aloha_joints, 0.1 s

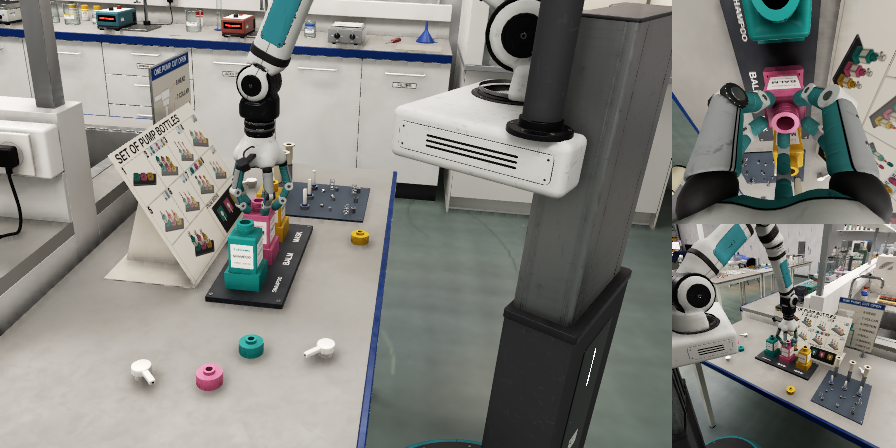R joints -22 44 113 0 23 48, 499 178 130, 1 0 -100, 90 -44 1, 46, tips 0 -31 146, 30 -10 147, 19 25 147, -19 25 147, -29 -10 147. Torso joints 868. Base. Camera -357 1007 633, 56 -71 -42, -77 -63 4
[-0.383, 0.763, 1.969, -0.006, 0.397, 0.840, 0.29, 0.000, -0.031, 0.146, 0.030, -0.010, 0.147, 0.019, 0.025, 0.147, -0.019, 0.025, 0.147, -0.029, -0.010, 0.147, 0.868, 0.000, 0.000, 0.000]

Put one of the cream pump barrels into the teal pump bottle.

[-0.383, 0.726, 1.985, -0.005, 0.418, 0.839, 0.25, 0.000, -0.028, 0.145, 0.025, -0.008, 0.145, 0.016, 0.021, 0.145, -0.016, 0.021, 0.145, -0.024, -0.008, 0.145, 0.869, 0.000, 0.000, 0.000]
